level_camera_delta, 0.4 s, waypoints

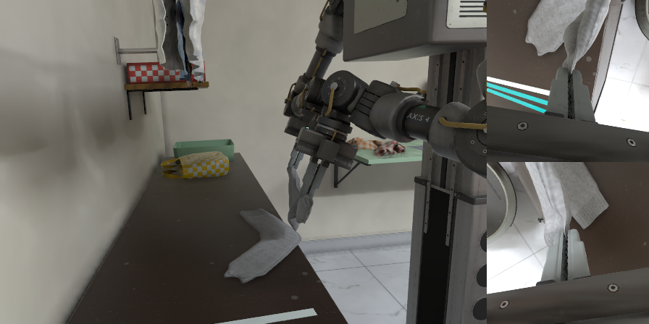R 133 204 934, -38 92 -5, -92 -38 6, 3. L 120 204 658, -38 92 -5, 92 38 -7, 3. Base. Camera 1162, -1 20 98, 100 4 0

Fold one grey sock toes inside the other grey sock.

R502500501500500500501 L502500500500501499501 B500500500
